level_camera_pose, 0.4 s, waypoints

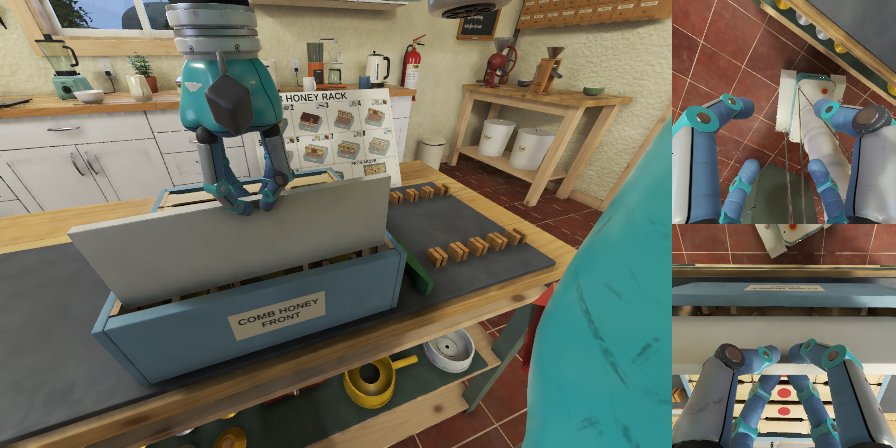R -86 130 238, 1 100 2, -90 0 43, 13, tips 0 -14 122, 14 0 122, 0 13 123, -13 0 123. L -355 146 -47, 1 100 0, -11 1 99, 68, tips 0 41 123, 41 0 123, 0 -41 123, -41 0 123. Base. Head -46 34. Camera 357, 0 56 83, 100 0 0
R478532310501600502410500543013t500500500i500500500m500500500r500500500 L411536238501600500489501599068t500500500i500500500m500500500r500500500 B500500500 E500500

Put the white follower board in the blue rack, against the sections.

R479539310500600502410499543000t500522485i467499474m500467471r533499474
